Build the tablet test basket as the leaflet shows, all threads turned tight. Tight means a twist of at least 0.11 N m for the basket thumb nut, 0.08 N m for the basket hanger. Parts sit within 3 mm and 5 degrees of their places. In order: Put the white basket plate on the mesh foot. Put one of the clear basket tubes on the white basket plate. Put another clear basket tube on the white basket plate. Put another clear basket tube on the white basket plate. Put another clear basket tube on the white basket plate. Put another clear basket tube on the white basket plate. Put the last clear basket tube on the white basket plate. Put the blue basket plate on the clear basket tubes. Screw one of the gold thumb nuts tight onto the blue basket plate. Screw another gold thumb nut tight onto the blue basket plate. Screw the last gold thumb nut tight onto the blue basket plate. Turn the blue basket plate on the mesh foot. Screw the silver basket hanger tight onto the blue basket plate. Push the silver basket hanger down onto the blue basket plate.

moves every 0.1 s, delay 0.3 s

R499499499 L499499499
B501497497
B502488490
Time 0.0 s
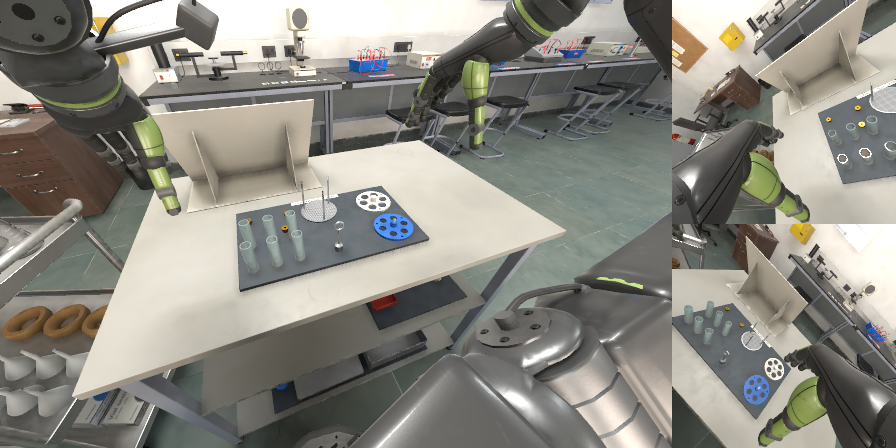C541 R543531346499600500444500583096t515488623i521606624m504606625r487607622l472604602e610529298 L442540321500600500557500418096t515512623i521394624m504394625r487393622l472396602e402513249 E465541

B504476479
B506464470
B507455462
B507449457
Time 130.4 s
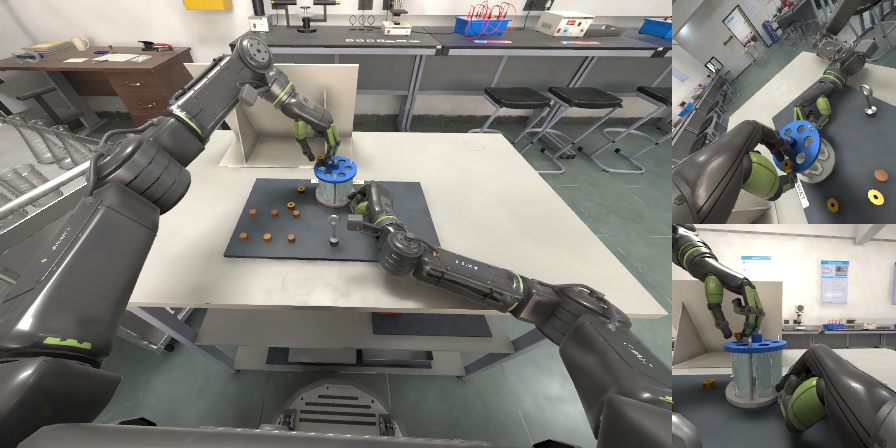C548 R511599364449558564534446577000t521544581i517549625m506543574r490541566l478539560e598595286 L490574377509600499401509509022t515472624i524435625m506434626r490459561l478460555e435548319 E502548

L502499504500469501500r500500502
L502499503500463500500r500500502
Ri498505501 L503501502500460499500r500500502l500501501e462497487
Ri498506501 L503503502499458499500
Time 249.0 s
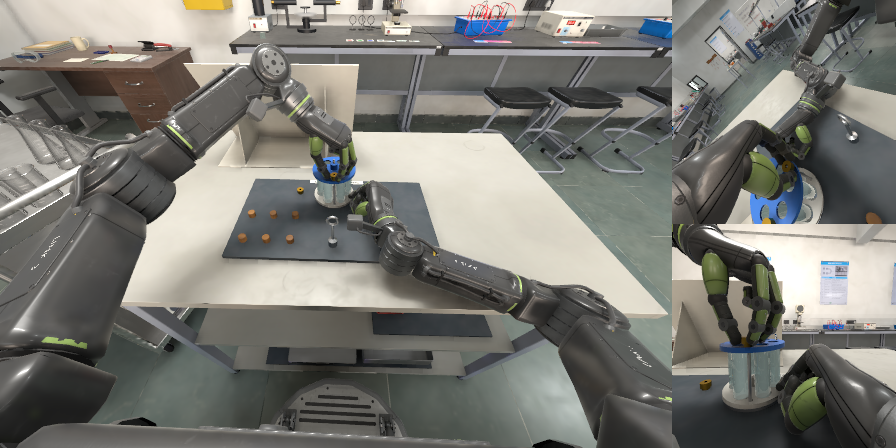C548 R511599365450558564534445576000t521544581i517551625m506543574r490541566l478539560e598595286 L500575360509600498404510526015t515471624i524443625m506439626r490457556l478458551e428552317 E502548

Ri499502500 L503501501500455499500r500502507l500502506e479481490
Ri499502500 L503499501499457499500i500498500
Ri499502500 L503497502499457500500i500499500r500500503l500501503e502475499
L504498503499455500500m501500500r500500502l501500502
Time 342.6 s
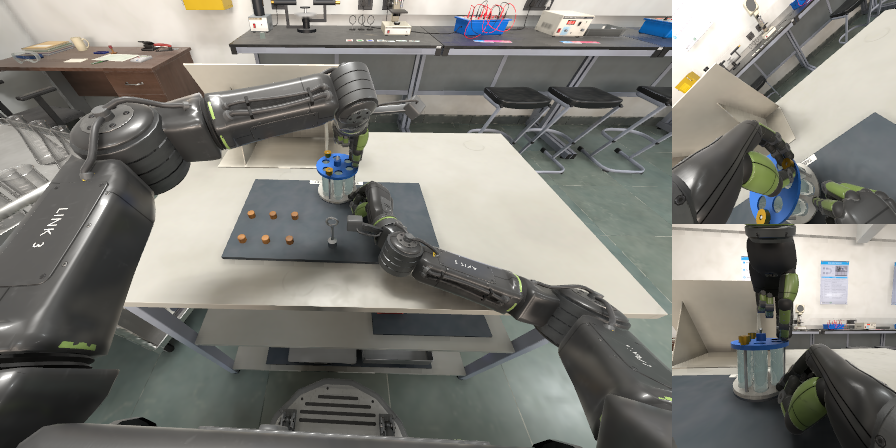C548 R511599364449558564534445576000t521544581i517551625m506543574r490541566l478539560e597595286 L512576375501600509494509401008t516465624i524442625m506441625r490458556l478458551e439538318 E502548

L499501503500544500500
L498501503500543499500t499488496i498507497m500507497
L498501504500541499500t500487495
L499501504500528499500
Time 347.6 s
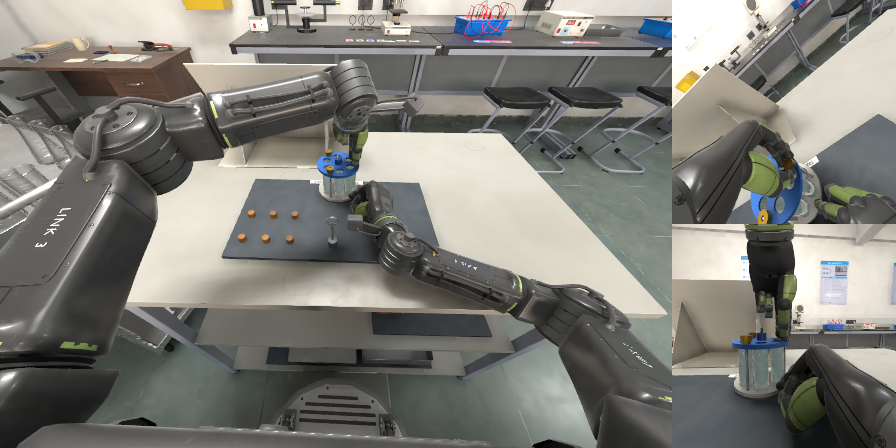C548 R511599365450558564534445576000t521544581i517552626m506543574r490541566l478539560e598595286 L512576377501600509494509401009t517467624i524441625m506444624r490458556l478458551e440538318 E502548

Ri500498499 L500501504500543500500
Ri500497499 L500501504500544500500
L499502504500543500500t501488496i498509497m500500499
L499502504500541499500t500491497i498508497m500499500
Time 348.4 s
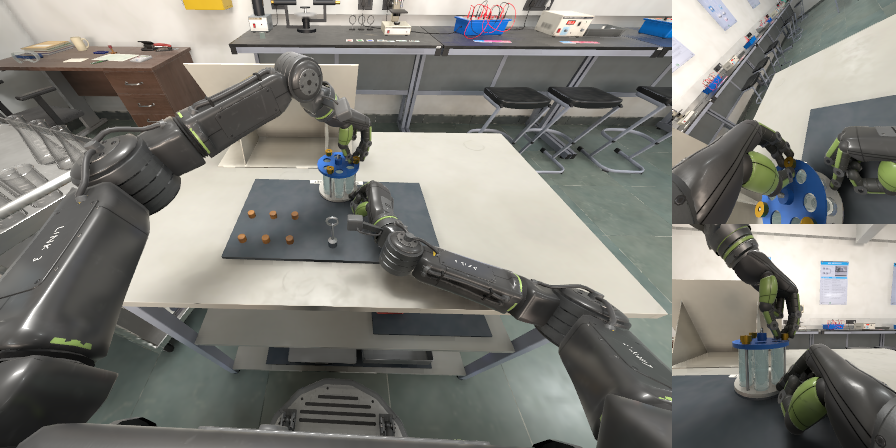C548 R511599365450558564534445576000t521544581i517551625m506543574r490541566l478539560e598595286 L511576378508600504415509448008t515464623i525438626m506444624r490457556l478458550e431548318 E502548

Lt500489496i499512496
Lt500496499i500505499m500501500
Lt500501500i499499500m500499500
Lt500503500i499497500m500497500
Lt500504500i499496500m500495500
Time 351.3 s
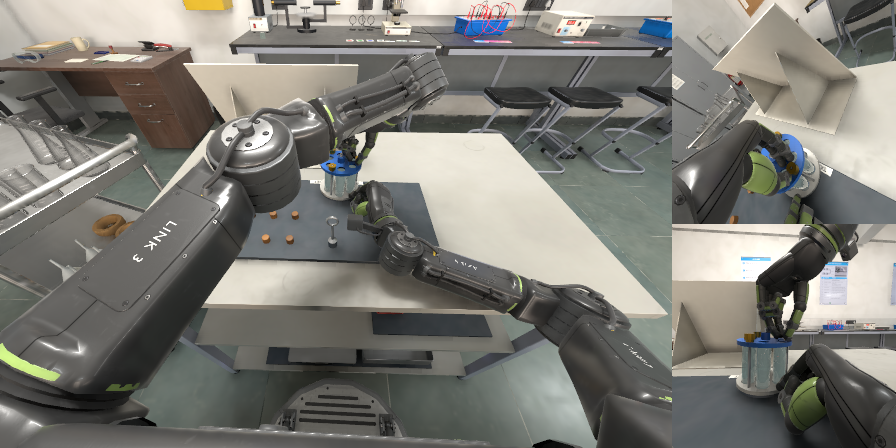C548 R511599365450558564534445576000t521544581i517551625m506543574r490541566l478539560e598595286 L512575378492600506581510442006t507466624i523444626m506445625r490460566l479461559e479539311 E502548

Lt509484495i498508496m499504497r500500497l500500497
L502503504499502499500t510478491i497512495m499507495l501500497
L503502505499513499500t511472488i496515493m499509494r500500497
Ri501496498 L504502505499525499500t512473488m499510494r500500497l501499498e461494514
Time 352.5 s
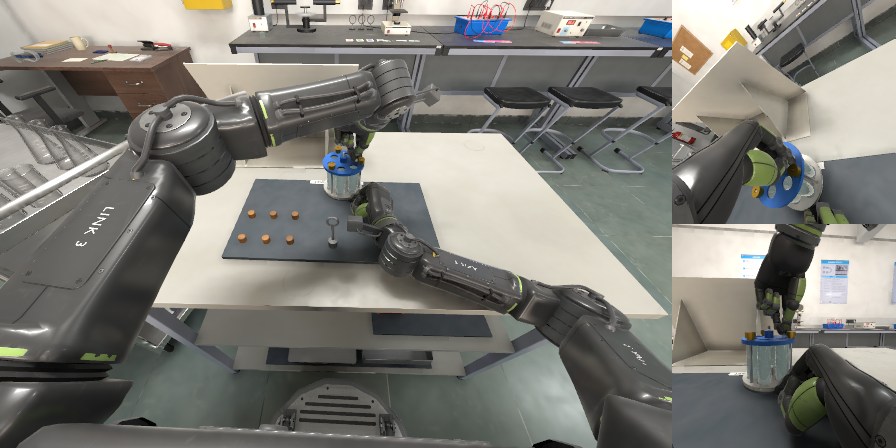C548 R512600364450559564534446577000t521544580i518544623m506543574r490541566l478539560e598595286 L513576378496600509535510407000t516443618i524451624m505457620r490460559l478459553e456537317 E502548

Ri499504501 L501501502t502494497i497509496m500499502r499499499l500499498
Ri499505501 L502495502t500502501i497503499m500496503r500499498
L502489502t499510504i499499500m501493504r500499498l500499498
Ri498508502 L502486503t499514505i501499501m501490505r500498499l501500500
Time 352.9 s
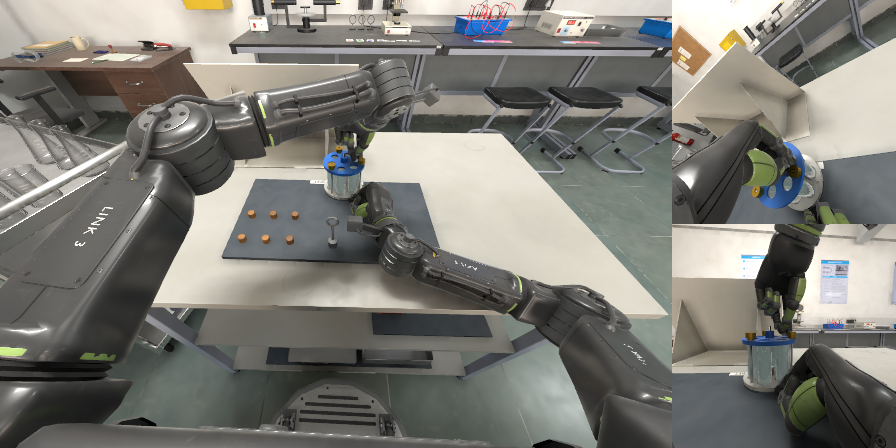C548 R511600364450559564534446577000t521544581i518544623m506543574r490541566l478539560e598595286 L513576378497600509535509407000t516443618i525453624m505458619r490459557l478458551e455537317 E502548

Ri499506502 L501487503500503500500t498514505i501499501m500490505r500499501l500501501
L501492503499517500500t497517505i501496502m500487505r500500503e481494500
Ri499506502 L501496503499532500500t497522505i502489502m500481506r500502507l502503505
Ri499506501 L500499503500539500500t496526505i502488502m499481506r500502508l501503508
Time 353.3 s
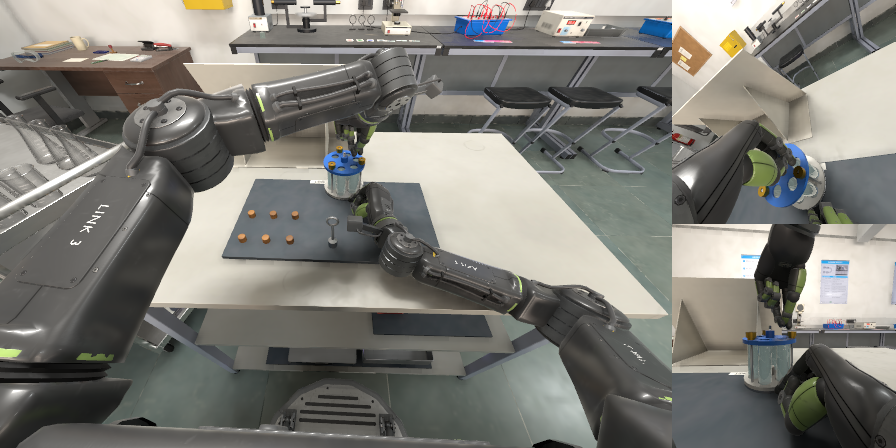C548 R511600364450559564534446577000t521544581i518545624m506543574r490541566l478539560e598595286 L513572378497600509535509407000t516444618i525451625m505458619r490457555l478457549e456535317 E502548

L501500502500540499500t496527505i501485502m499480507r500501504l501502505
L501500502499540499500i502486502m499478508r500500502
Ri499505501 L501500503500540500500i501491500r500500502l500500502e475512499
L500505503500534500500i500495499m501495501
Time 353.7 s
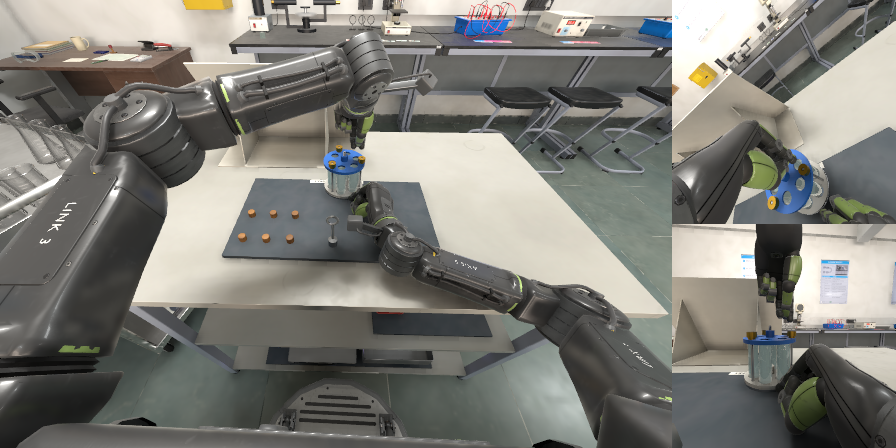C548 R511600364450559564534446577000t521544581i517549625m506543574r490541566l478539560e598595286 L513569378500600509497509400000t516447617i525448626m505456617r490459561l479461555e444535318 E502548

Ri499506501 L501508503500526499500t500501501i499496499r500500502
L501508502500514499500t501500501i499497499r500501501l500500501
L501503502500505500500i499499499r500501501
Lt501499500m501501500
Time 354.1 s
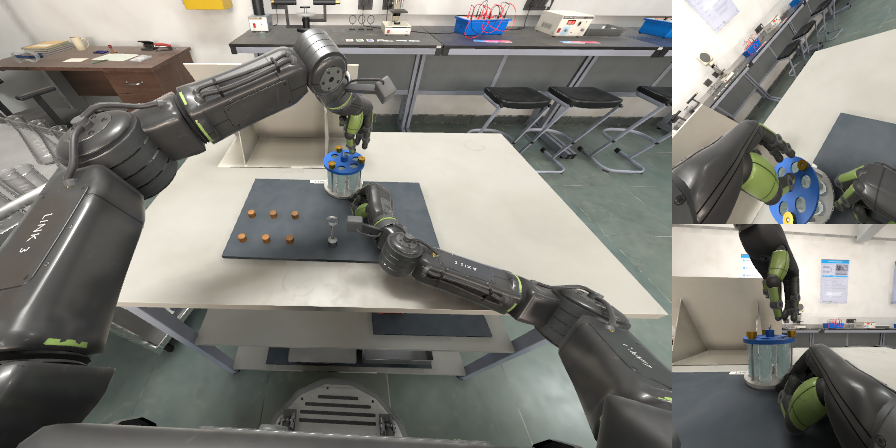C548 R511601364450559563534446577000t521544581i517548625m506543574r490541566l478539560e598595286 L513569378505600508444509418021t512472622i526437627m504434625r490459564l478461558e433541317 E502548

Lt501499500
hold
Lt501499501i499500500
R500498502i499506501 Lt501499501i499501499
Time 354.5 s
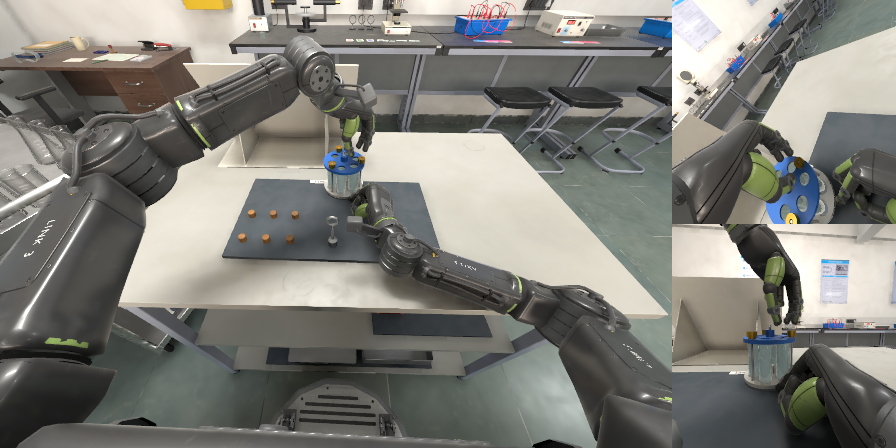C548 R511601364450559564534446577000t521544581i517549625m506543574r490541566l478539560e598595286 L513571378506600507434509426022t513472623i525435626m506435625r490460566l478461559e432544317 E502548

R500494502i500501500
R500491502i500499500 Lt501500500
R501491503
R506494500
R514494496i500499500
R515496498
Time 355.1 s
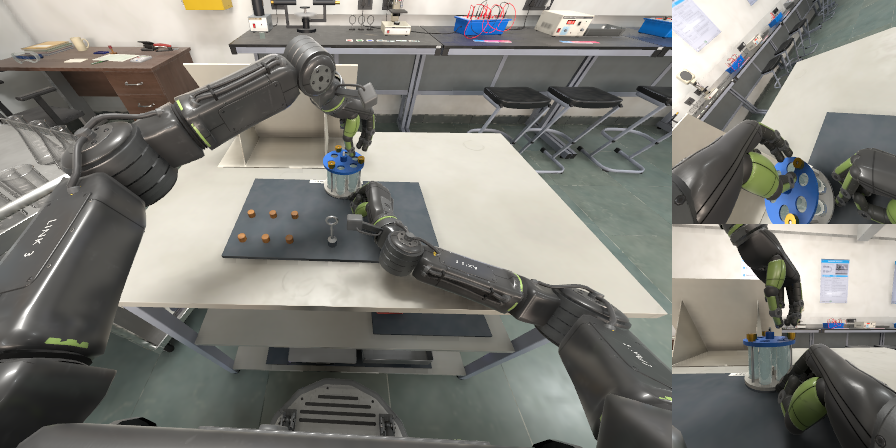C548 R511599364450559563534446577000t521544581i517548624m506543574r490541566l478539560e597595286 L513570378506600507434509426020t514471624i524436625m506435625r490460566l478461559e432544318 E502548

R501499500i500499500
hold
hold
R501499501
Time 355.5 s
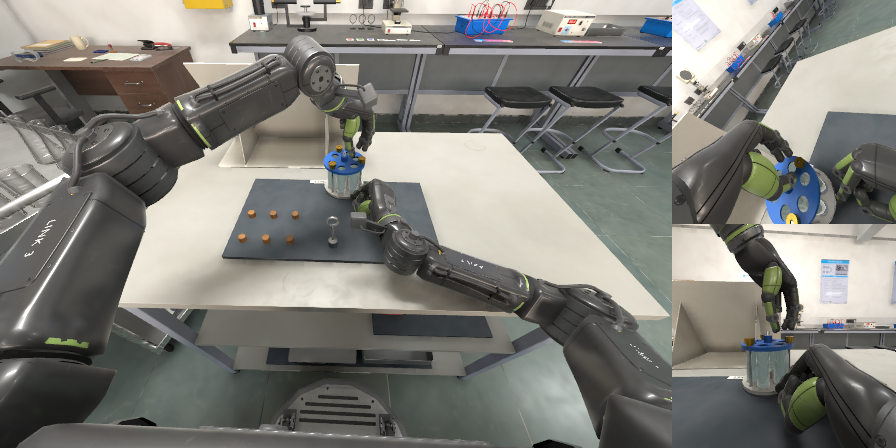C548 R513598363450559563534446577000t521544581i517547624m506543574r490541566l478539560e599594285 L513571378506600507434509425020t515471624i524436625m506435625r490460566l478461559e432544317 E502548

hold
R500500503
R499501510
R496502514
R494503514
R492505512
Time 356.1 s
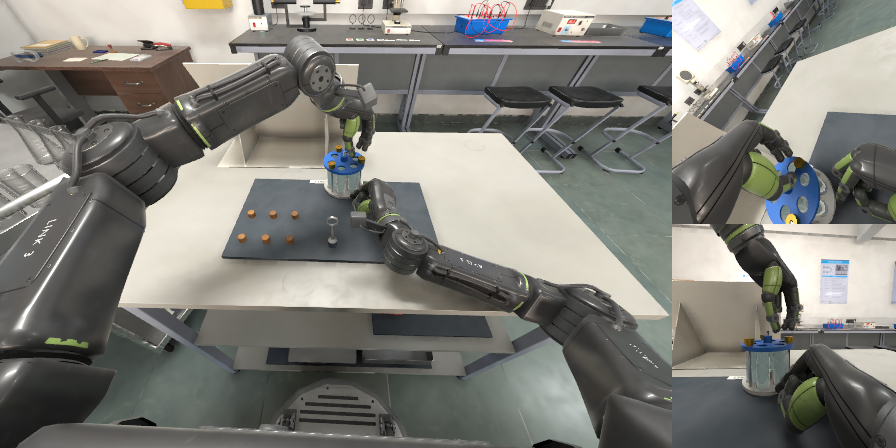C548 R513598364450559563534446577000t521544581i517547624m506543574r490541566l478539560e599594285 L513571378506600507434509425020t515471624i524436625m506435625r490460566l478461559e432544317 E502548

R492509508
R498501503499500500500 B500500500
hold
hold
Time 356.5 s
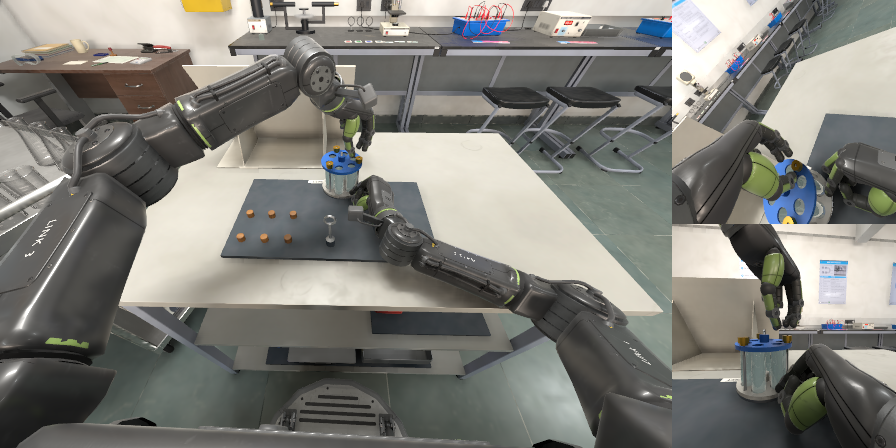C548 R512599369450559564535446577000t521544581i517548624m506543574r490541566l478539560e596594288 L513570378506600507434509426020t515471624i524436625m506435625r490460566l478461559e431544319 E502548

hold
hold
R499505503 L500501503500482500500
R499508503 L502502502500463500500
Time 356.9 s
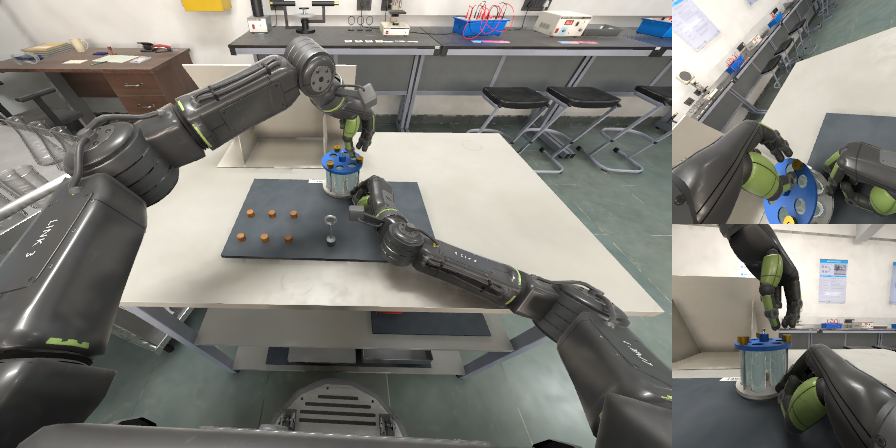C548 R513599369451559564535446577000t521544581i517548625m506543574r490541566l478539560e597594288 L513571378506600507434509425020t515471624i524436625m506435625r490460566l478461559e432544318 E502548

R499508501499500500500 L504502502500455500500
R499508501 L505502502500454501500
L504502502500454501500e541485499
L504502503500454501500e549488497
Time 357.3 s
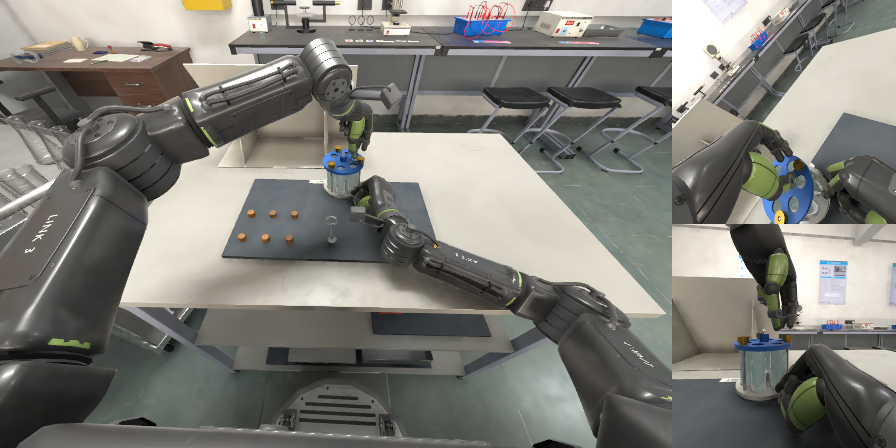C548 R513599369451558564535445576000t521544581i517548625m506543574r490541566l478539560e598595287 L514571378504600509463509408020t515471624i524436625m506435625r490460566l478461559e435541318 E502548

L504502503499455501500e555494494
Ri500498499 L505503502499456501500e559497489
L504503502500462501500e556501487
Ri500497499 L504502503500469501500
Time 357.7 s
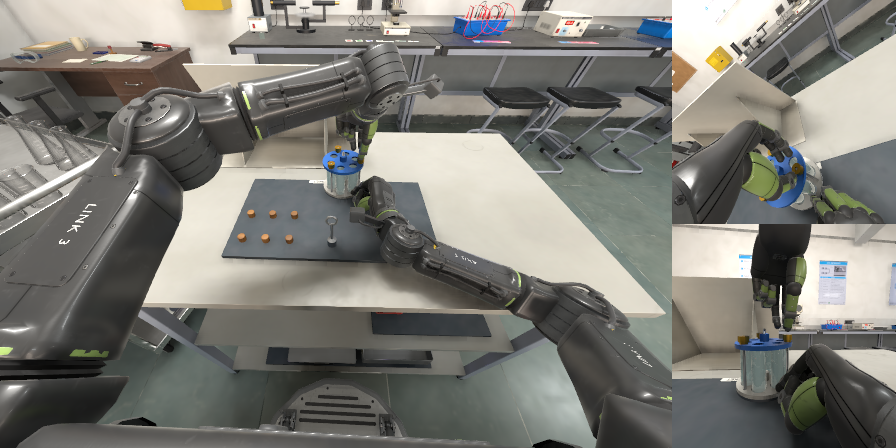C548 R513599369451558564535445576000t521544581i517549625m506543574r490541566l478539560e597595287 L514571378498600509529509405020t515471624i524436625m506435625r490460566l478461559e451536318 E502548

Ri501495498 L503503503499474501500
Ri501494498 L503508502499483500500
Ri500498499 L501514502500493500500t500498500i500502500m500501500
L499514504500498500500t500496500i500504500m500504500
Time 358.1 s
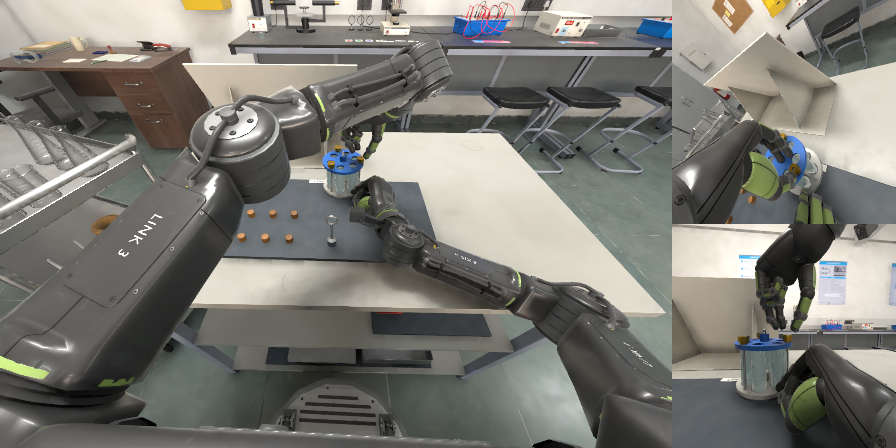C548 R513599369451558564535445576000t521544581i517549625m506543574r490541566l478539560e597595287 L515571378494600506573509433020t515471624i524436625m506435625r490460566l478461559e475536312 E502548

Li500504500
Ri501496498 Lt500496500i500505500m500504500
Ri501495498 Lt500501500i500505500m500504500
Li499500500m500504500
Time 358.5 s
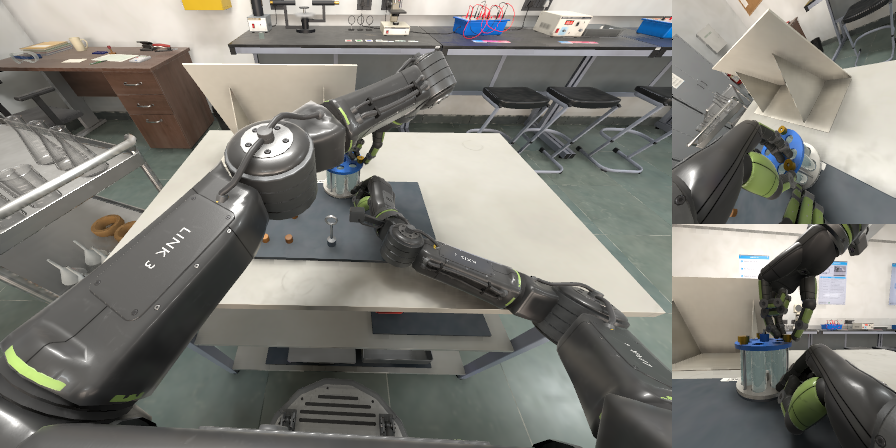C548 R513599369450558564535445576000t521544581i517550625m506543574r490541566l478539560e597595287 L515576378493600505580509441015t515469624i524439625m506437625r490460566l478461559e484539309 E502548

Li499499500m500504500
Ri501494498 Lm500504500
Ri501493497 Lt500498500i500502500m501500500
Ri501492497 Lt501492498i500505498m500502498r500500499l501500499
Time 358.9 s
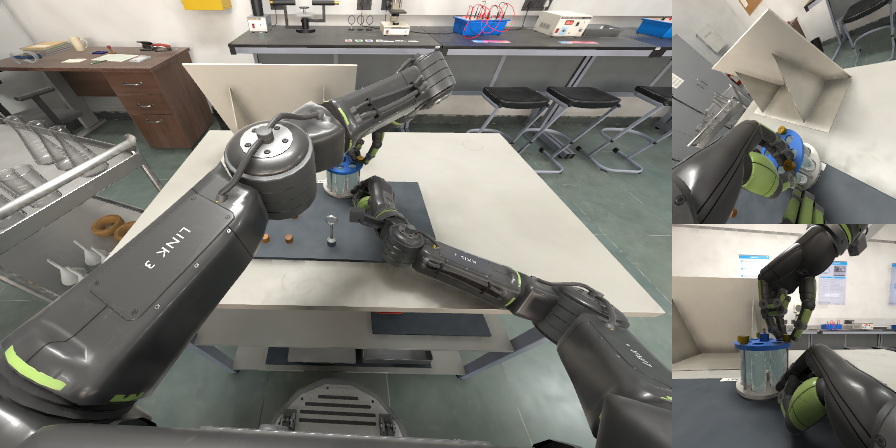C548 R513599369451558564535445576000t521544581i517550625m506543574r490541566l478539560e597595287 L515575378493600506580509441013t515469624i524441626m506442625r490460566l478461559e484539309 E502548

Ri501491496 Lt501491498i500506498m500503498r500500497l501499497
Ri500495498
Ri502489495 Lt501491497m500504498r500500497l501500497
Ri501493497 Lt501490497i498505498m499505498r500500497l500500498
Ri502487494 Ll500500498
Ri501492497 Lt501490497i498506498m500506498r500500497l500500498
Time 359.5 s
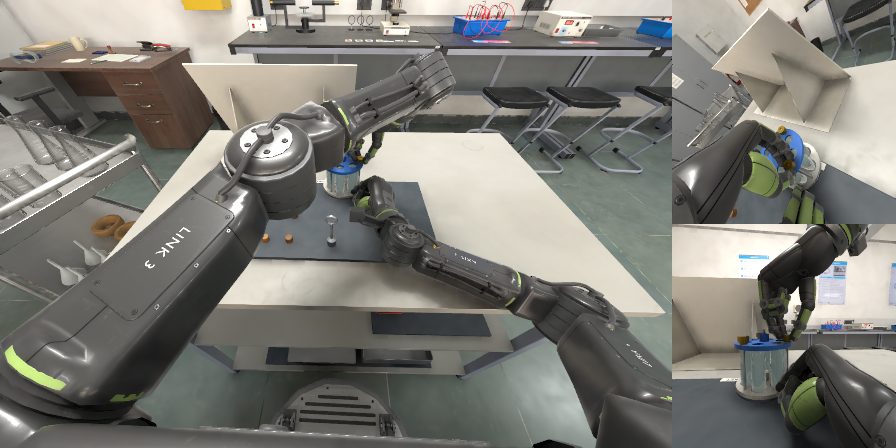C548 R513599369451558564535445576000t521544581i517549625m506543574r490541566l478539560e597595287 L515576378493600505580509441010t515467624i524442625m506443625r490460563l479460557e483539309 E502548

Ri502486494 Lm500505498l500499498
Ri501491497 Lr500499497l500499498
Ri501489495 L501500503
Ri501488494
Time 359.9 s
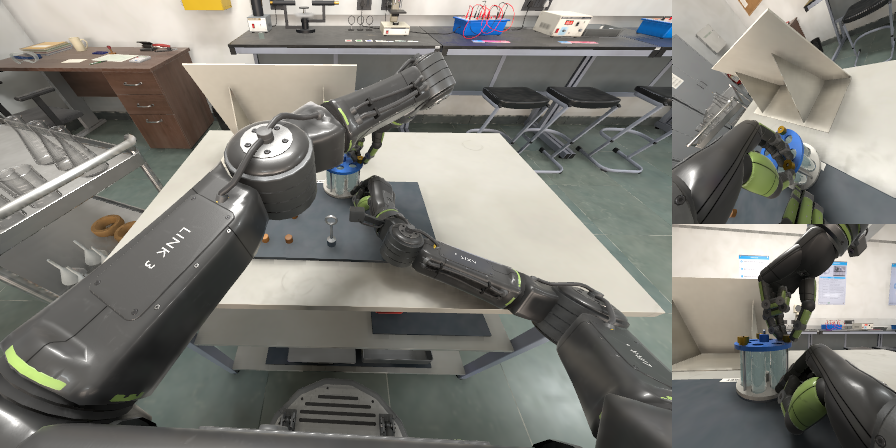C548 R513599369451558565535445576000t521544581i518547624m506543574r490541566l478539560e597595287 L515576378493600505580509441009t515467624i523442625m506443625r490460560l479460554e483539309 E502548

Ri502489495 Lr499499499l500499499
Ri502490495 L500501504
hold
L501501504500503500500t502486496i499507498m500507497r500499499
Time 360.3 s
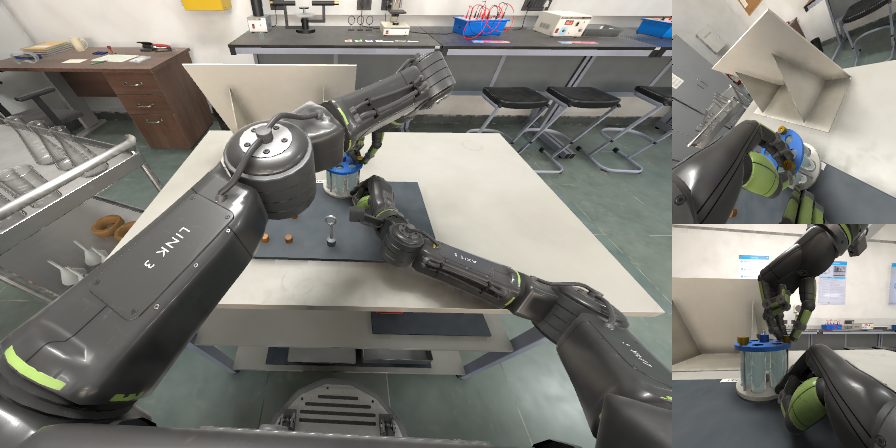C548 R513599369451558565535445576000t521544581i518544623m506543574r490541566l478539560e597595287 L515575378493600505580509441009t514467624i523442625m506444625r490459557l478459552e483539309 E502548

L501500504500512500500t503481494i499509497m500508496
L500501503500520500500t503480493r500499499
L499501503500524500500t503477491i498510496m499510495r500499499
L499500504499530500500t502475489i497512495m499511494e454494512
L499500504499535499500t501474489e450494510
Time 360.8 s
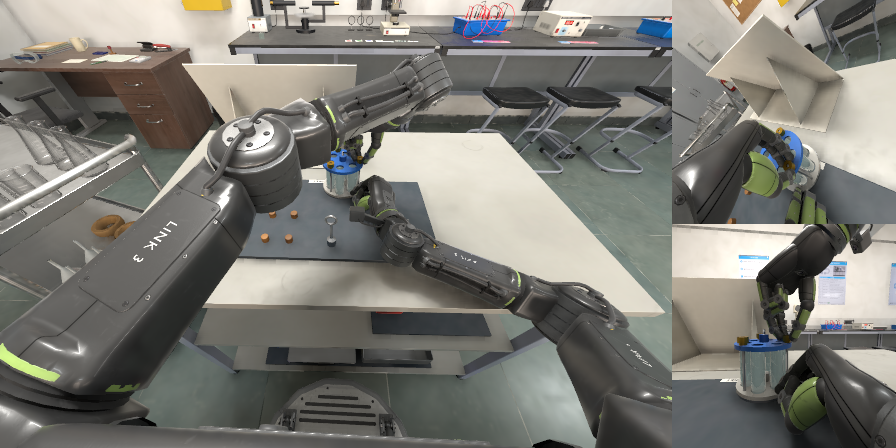C548 R513599369450558565535445576000t521544581i518545623m506543574r490541566l478539560e597595287 L515575378494600506573509432008t515467624i524443625m506444625r490458556l478458551e478539312 E502548

L499500503500525499500t499474489i498513495
L500500503500510500500m500509495
hold
Lt496474489m500508496
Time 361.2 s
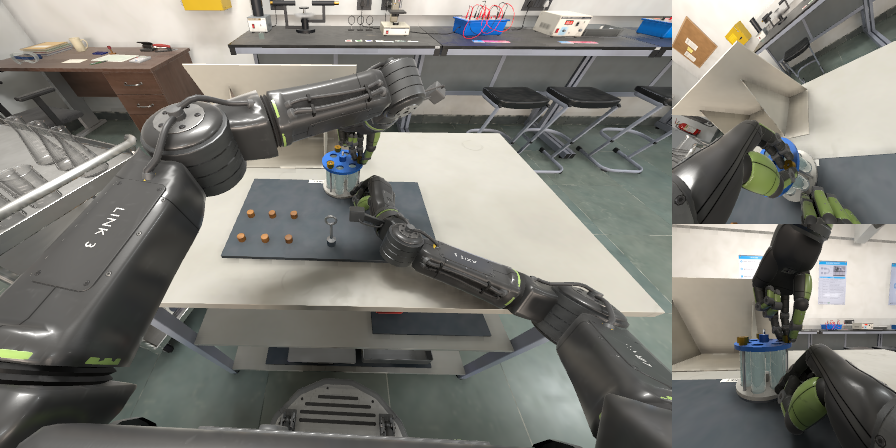C548 R513599369450558565535445576000t521544581i518545623m506543574r490541566l478539560e597595287 L515576378497600508537509408006t520466624i523442625m505447624r490457556l478458551e459537317 E502548

Lt496479492i497511496m500506497
L500500504t498492498i499504499m500502499
Lt500501500i500499500m500499500
Lt500503500i500497500m500497500
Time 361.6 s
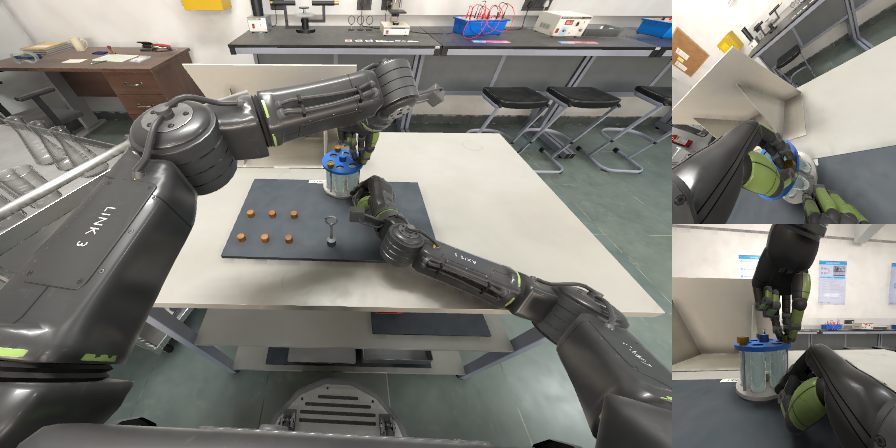C548 R513599369450558565535445576000t521544581i518545623m506543574r490541566l478539560e597595287 L515576378497600508534509406006t520466624i525442625m506447624r490457556l478458551e456537318 E502548

Lt500504500i500495500m500495500
Lt497505500i500493500m500489501r500501502l500501503
Lt495505500i500495500r500502506
Lt496502500m501494501r500501504l501502506
Lt498499500r500501503
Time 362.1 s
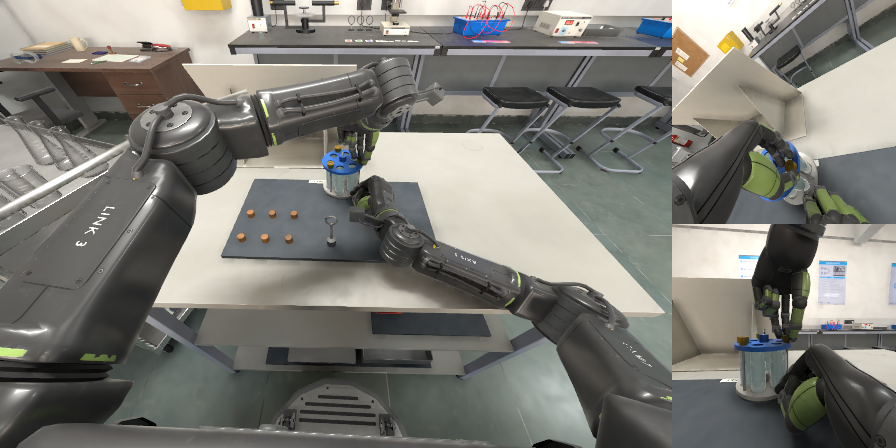C548 R513599369450558565535445576000t521544581i518545623m506543574r490541566l478539560e597595287 L514575378497600509534509406015t520471624i524438626m505443624r490457556l478458551e456537318 E502548

Lt499498500i499500500r500502503l500500503
Lr500502503l500500502
Lr500501503l500500502
hold
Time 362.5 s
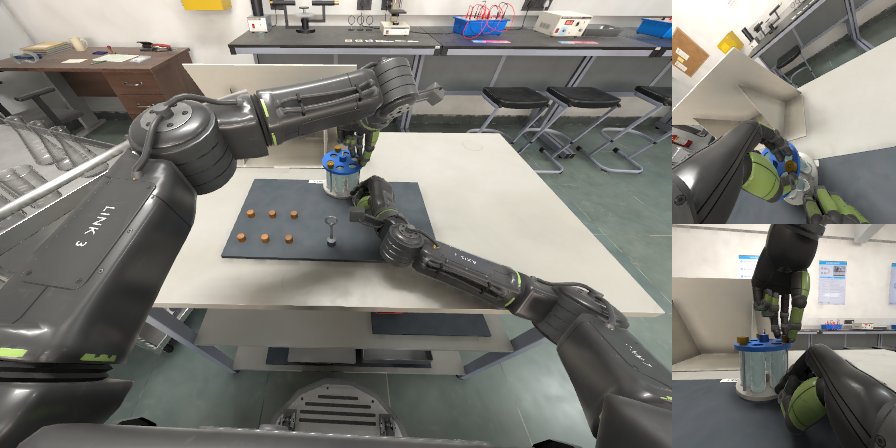C548 R513599369450558565535445576000t521544581i518545623m506543574r490541566l478539560e597595287 L514575378497600508534509406023t516473624i524434625m506435625r490459561l479461557e456537318 E502548

hold
L500485503500502500500t500502500i500498500m500497500r500499501
L499471503500506500500r500499501
L495477505499516500500m500498500r500499501
L491493506499526500500
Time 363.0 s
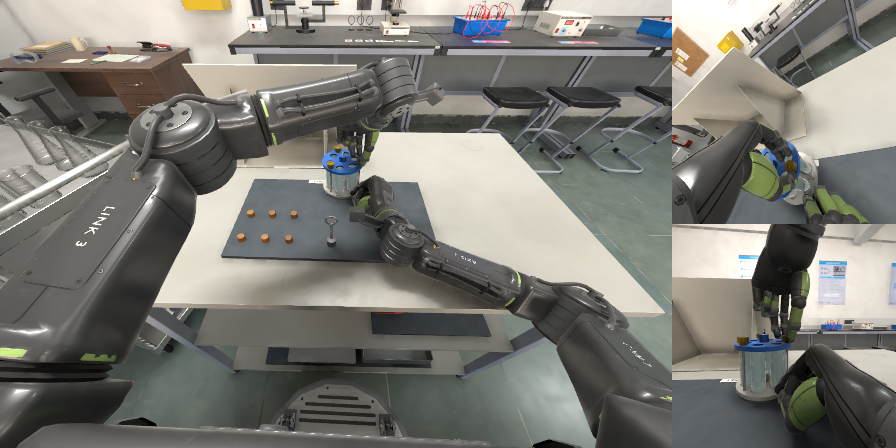C548 R513599369450558565535445576000t521544581i518545623m506543574r490541566l478539560e597595287 L514575378497600508534509406022t515472624i523434625m506435625r490461565l478461559e456537318 E502548

L488500506500531500500
L488501505500533499500
L488502505499533499500e462509498
L488502506499532500500e469509497
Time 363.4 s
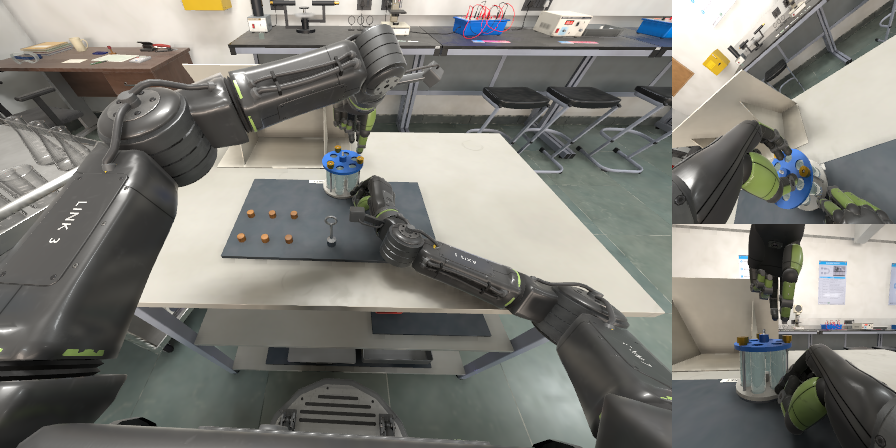C548 R513599369450558565535445576000t521544581i518545623m506543574r490541566l478539560e597595287 L512567378499600509512509401026t515474624i523432625m506432625r490460566l478461559e448534318 E502548

Ri502490495 L488501507500532500500e475510497
L489502506500530500500
L493502505500519500500
hold
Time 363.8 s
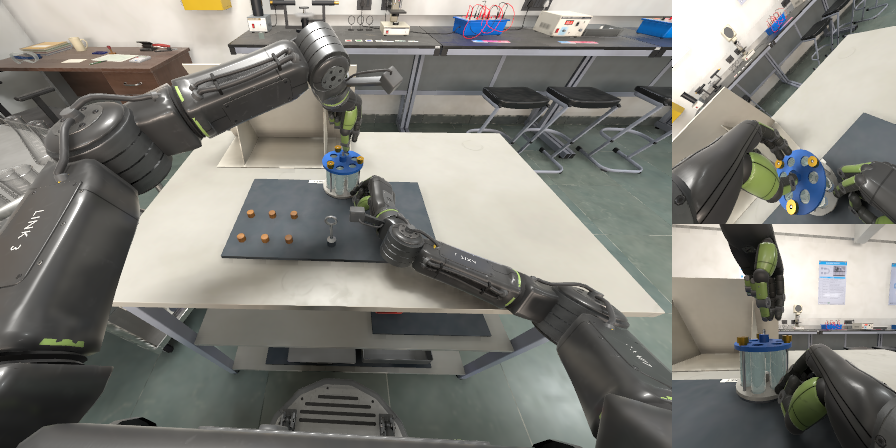C548 R513599369450558565535445576000t521544581i518545623m506543574r490541566l478539560e597595287 L507567379503600508465508407027t515474624i523432625m506432625r490460566l478461559e432538317 E502548

hold
hold
hold
hold
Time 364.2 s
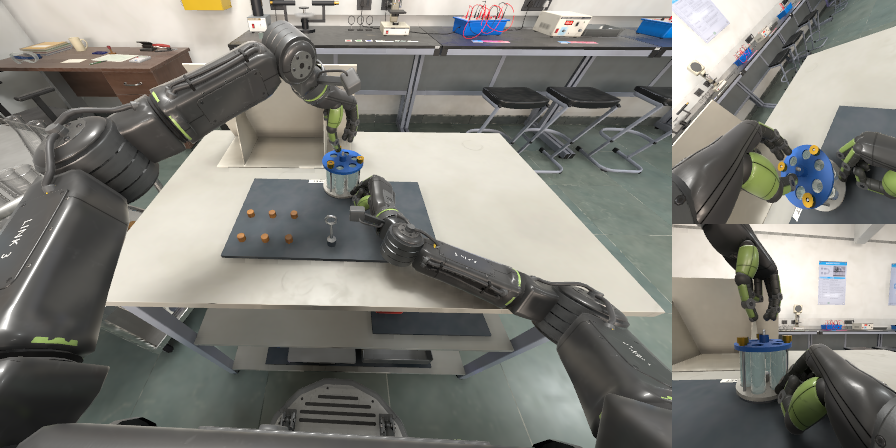C548 R513598369450558565535445576000t521544581i518545623m506543574r490541566l478539560e597595287 L504566380505600507440509421027t515474624i523432625m506432625r490460566l478461559e427541317 E502548

hold
L501502503
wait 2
R500501501 L501504503500497500500t500499500i500501500m500501500
R500495501 L502507503500494500500
R500492502 L503509502499493500500
R501492500i499501501 L502509502499493500500
R503492493i498509505 L501511503500495500500
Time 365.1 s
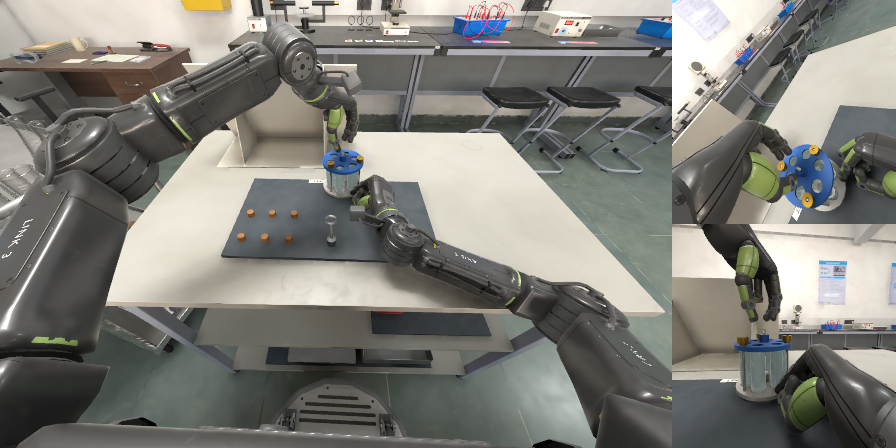C548 R513598369450559564535446577000t521544581i518545623m506543574r490541566l478539560e597595287 L504567380505600508441509420026t515474624i523433625m506432625r490460566l478461559e427542317 E502548

R506494486500498500500i498509504e513494493 L501513503
R508497486500493500500e520490490 L502513501
R507499489500488500500e523489487 L502510498500500500500
R505499490501485501500e523487487 L500505497
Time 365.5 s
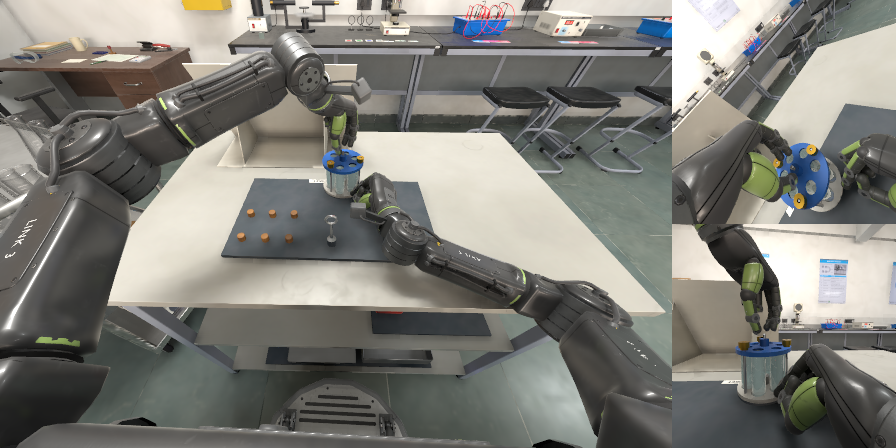C548 R513596366451559564535446577000t521544580i518542622m506543574r490541566l478539560e598594287 L505571380505600508449509414025t515473624i523433625m506433625r490460566l478461559e428542317 E502548

R503499491501485501500
R502500495500491500500
R501499499500497500500
R499499500
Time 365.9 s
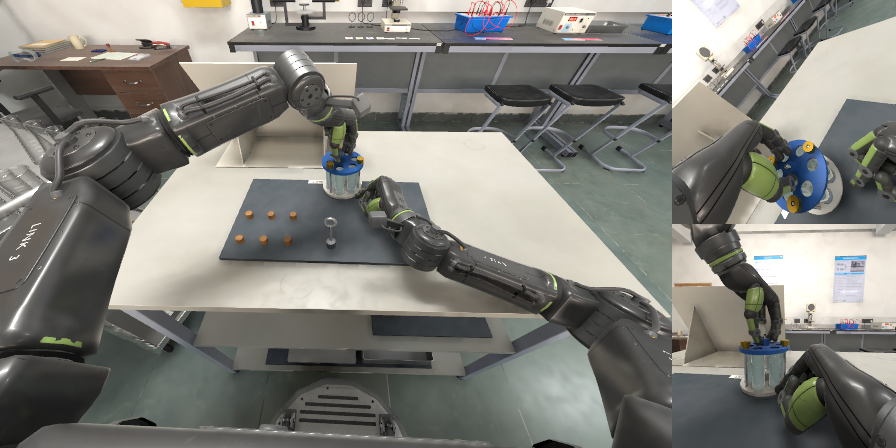C548 R515595360441559555523447581000t521544580i518545624m506543574r490541566l478539560e607589280 L504575379505600508449509414026t515474624i523433625m506433625r490460566l478461559e426544315 E502548

hold
hold
hold
L499498498
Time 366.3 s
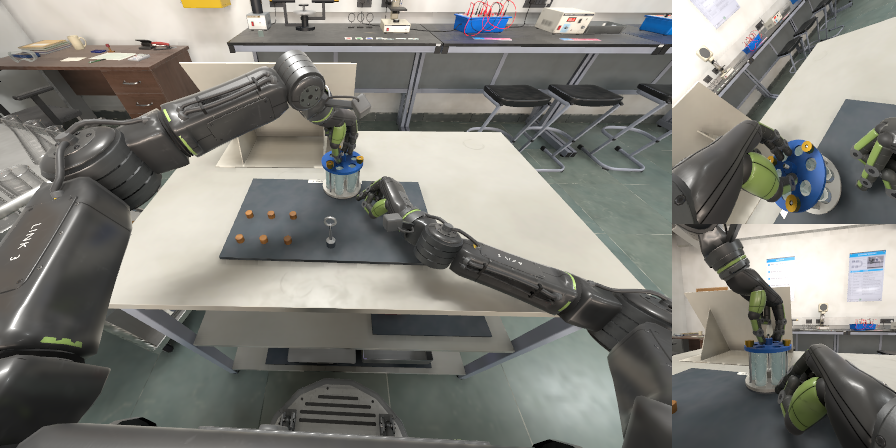C548 R516596359437559550517447583000t521544581i518545624m506543574r490541566l478539560e610587278 L504576379505600508449509414025t515474624i523433625m506433625r490460566l478461559e426544315 E502548

R498499499 L499497497
L498496496
hold
hold
L499499498
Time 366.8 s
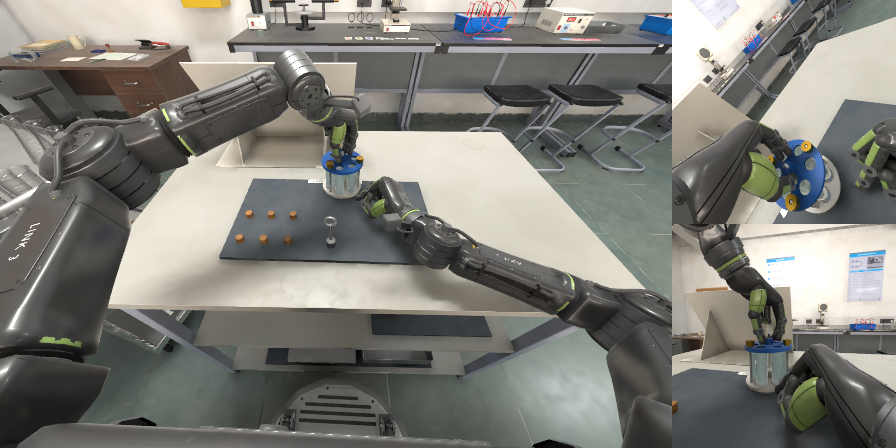C548 R516595359437559551517447583000t521544581i518545624m506543574r490541566l478539560e610587279 L504575378505600508449509414025t515473624i523433625m506433625r490460566l478461559e426544315 E502548

hold
Lt500497500i500504500m500504500
Lt500496500i500505500m500505500
Lt500496500i500505500m500505500
Lt500496500i500506500m500505500
Lt500496500i500505500m500505500
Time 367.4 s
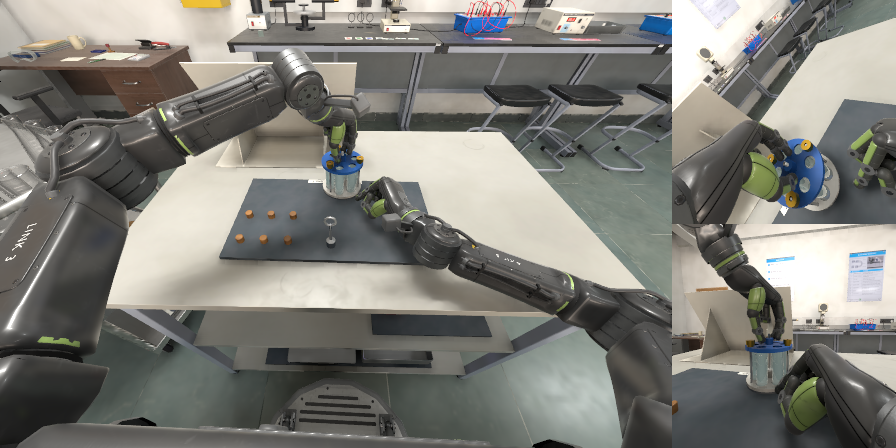C548 R516596359437559551517447583000t521544581i518545624m506543574r490541566l478539560e609587279 L504575378505600508449509414023t515473624i523434626m506434625r490460566l478461559e425544315 E502548

Lt500496500i500506500m500505500
L500499499t500498499i500502499m500501499
Lt501490497i499505498m499504498r500500498l501500499
Ri499504501 Lt502482494i498510496m499509496r500500497l501500497
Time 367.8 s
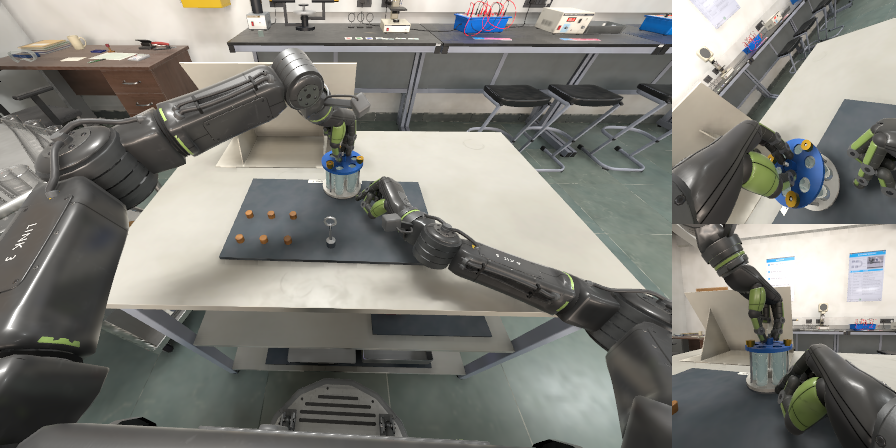C548 R516596359437559551517447583000t521544581i518545624m506543574r490541566l478539560e609587279 L504575378505600508449509414013t515468624i524440626m507440626r490460566l478461559e425544315 E502548

Ri500502501 Lt502480493i498511496m499511496
Li498511496r500500497l501500497
Lt502480493r500500497
Ri499502501 Ll500500498
